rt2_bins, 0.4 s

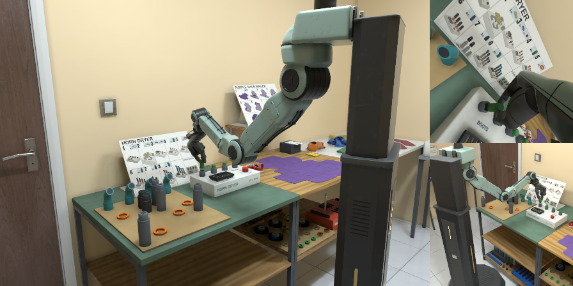R 712 -340 157, -26 -27 -93, 93 -32 -17, 6, tips 19 39 148, 21 74 150, 8 54 76, -13 52 67. Base. Camera -232 968 584, 54 -82 -21, -84 -55 -2

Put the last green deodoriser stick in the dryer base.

0 128 128 124 128 128 128 255 128 128 128 128 128 128 128 128 128 128 128 128 128 128 128
